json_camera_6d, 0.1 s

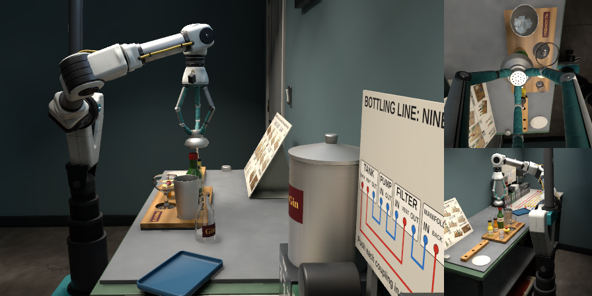R -83 -54 1318, 0 98 21, -83 -11 54, 27, tips 0 -20 198, 17 11 199, -17 9 198. Base. Camera 481, -2 -98 -19
{"arm": {"position": [-0.083, -0.054, 1.318], "rotation": [-0.554, 0.175, -0.814, -0.833, -0.115, 0.542], "gripper": 0.027, "thumb": [0.000, -0.020, 0.198], "index": [0.017, 0.011, 0.199], "middle": [-0.017, 0.009, 0.198]}, "base": [0.000, 0.000, 0.000]}

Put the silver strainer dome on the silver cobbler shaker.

{"arm": {"position": [-0.098, -0.041, 1.255], "rotation": [-0.554, 0.169, -0.815, -0.833, -0.114, 0.542], "gripper": 0.012, "thumb": [0.000, 0.004, 0.189], "index": [-0.020, -0.010, 0.180], "middle": [0.020, -0.010, 0.180]}, "base": [0.000, 0.000, 0.000]}
